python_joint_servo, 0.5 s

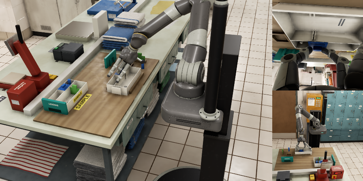R joints 95 48 68 124 -83 27 -72, 537 -286 974, 51 -3 -86, 3 100 -2, 28, tips 0 -29 176, 30 127 155, 0 23 176, -30 127 155. Torso joints 801. Base. Camera -147 1277 1946, 29 -78 -56, -95 -32 -5
arm.servo_j([1.658, 0.830, 1.179, 2.163, -1.451, 0.467, -1.253])
arm.gripper.move(0.028)
arm.move_thumb(0.000, -0.029, 0.176)
arm.move_index(0.030, 0.127, 0.155)
arm.move_middle(0.000, 0.023, 0.176)
arm.move_ring(-0.030, 0.127, 0.155)
torso.move(0.801)
base.move(0.000, 0.000, 0.000)

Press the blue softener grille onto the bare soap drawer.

arm.servo_j([1.652, 0.827, 1.174, 2.162, -1.455, 0.464, -1.247])
arm.gripper.move(0.013)
arm.move_thumb(0.000, -0.023, 0.174)
arm.move_index(0.030, 0.126, 0.155)
arm.move_middle(0.000, 0.016, 0.175)
